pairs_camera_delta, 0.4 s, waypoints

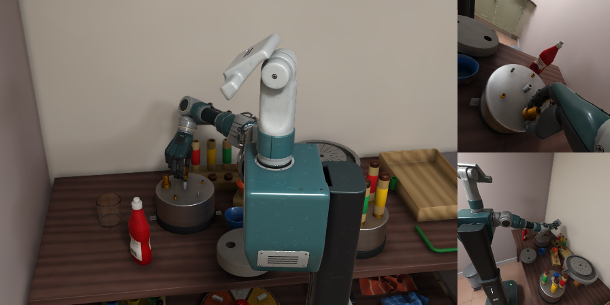R -155 70 1954, -1 86 51, -41 46 -79, 27, tips 15 23 125, 24 66 126, 6 64 126, -10 41 66, -21 39 59. Base. Camera 2010, 1 -86 -51

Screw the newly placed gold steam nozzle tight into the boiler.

position x=+0 y=+1 z=+1 rotation rx=-0.1 ry=+20.6 rz=+12.0 grip=-19 thumb thumb_x=+1 thumb_y=+21 thumb_z=-5 index index_x=-2 index_y=-14 index_z=-3 middle middle_x=+0 middle_y=-8 middle_z=-4 ring ring_x=+0 ring_y=+0 ring_z=-2 little little_x=+0 little_y=+0 little_z=-2 | base forward=+0 left=+0 turn_left=+0.0
